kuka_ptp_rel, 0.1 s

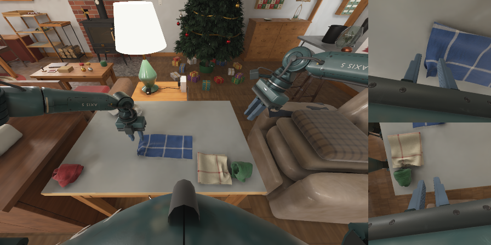R joints 109 54 -115 91 -61 72 -65, 490 -247 981, -3 34 -94, 100 9 0, 18. L joints 92 36 -120 84 -84 62 46, 509 220 817, -1 -1 -100, 1 -100 1, 33. Torso joints 390. Base. Head 0 45. Camera 111 0 1320, 71 0 -71, 0 -100 0

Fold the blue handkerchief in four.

L: PTP_REL {A1 -0.94, A2 0.05, A3 0.19, A4 -0.50, A5 0.09, A6 -0.91, A7 -0.51}
L: GRIP(34.9)
